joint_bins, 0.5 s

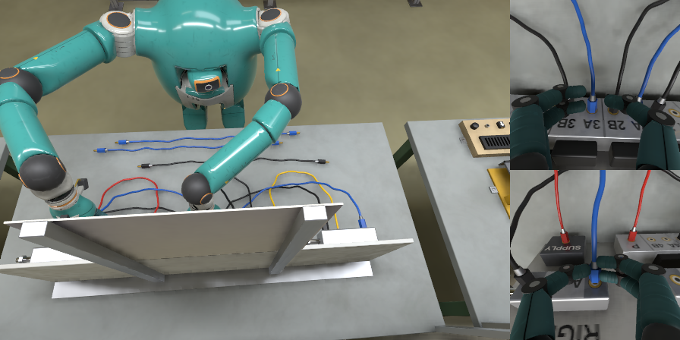R joints 108 64 -72 75 90 -84 -57, 648 -269 184, 29 2 -96, -4 100 1, 8, tips 0 -14 130, 12 10 130, -12 13 132. L joints 117 28 -92 57 101 -76 -38, 628 9 85, 15 0 -99, 0 100 0, 23, tips 0 21 129, 12 -19 131, -12 -19 131. Torso joints 437. Base. Camera 847 102 931, -43 6 -90, 7 100 3

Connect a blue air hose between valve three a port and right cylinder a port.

129 118 128 109 127 128 118 0 128 128 128 128 128 128 128 128 128 127 126 128 124 128 128 126 46 128 128 128 128 128 128 128 128 128 128 128 128 128
